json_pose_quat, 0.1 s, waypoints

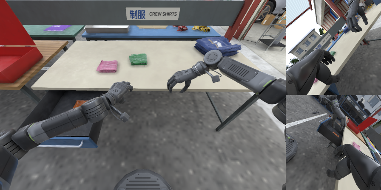R 531 -187 914, 0 12 -99, 1 99 12, 49, tips 15 15 124, 21 78 125, 4 79 125, -12 79 122, -27 82 109. L 490 83 922, 50 -11 -86, -75 44 -50, 49, tips 15 -15 124, 22 -79 125, 4 -79 125, -13 -79 122, -28 -81 109. Base. Head 0 45. Camera 102 0 1361, 66 0 -75, 0 -100 0
{"right": {"position": [0.531, -0.187, 0.914], "rotation": [0.001, 0.006, 0.998, 0.059], "gripper": 0.049, "thumb": [0.015, 0.015, 0.124], "index": [0.021, 0.078, 0.125], "middle": [0.004, 0.079, 0.125], "ring": [-0.012, 0.079, 0.122], "little": [-0.027, 0.082, 0.109]}, "left": {"position": [0.490, 0.083, 0.922], "rotation": [0.193, -0.498, 0.825, -0.185], "gripper": 0.049, "thumb": [0.015, -0.015, 0.124], "index": [0.022, -0.079, 0.125], "middle": [0.004, -0.079, 0.125], "ring": [-0.013, -0.079, 0.122], "little": [-0.028, -0.081, 0.109]}, "base": [0.000, 0.000, 0.000], "head": [0.000, 0.786]}

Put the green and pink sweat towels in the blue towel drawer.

{"right": {"position": [0.532, -0.180, 0.913], "rotation": [-0.002, 0.001, 0.999, 0.052], "middle": [0.004, 0.080, 0.125], "little": [-0.027, 0.081, 0.109]}, "left": {"position": [0.487, 0.097, 0.922], "rotation": [0.154, -0.468, 0.860, -0.129], "thumb": [0.015, -0.014, 0.124], "index": [0.021, -0.078, 0.125], "ring": [-0.013, -0.080, 0.122], "little": [-0.028, -0.080, 0.109]}, "base": [0.000, -0.001, 0.000], "head": [-0.001, 0.778]}
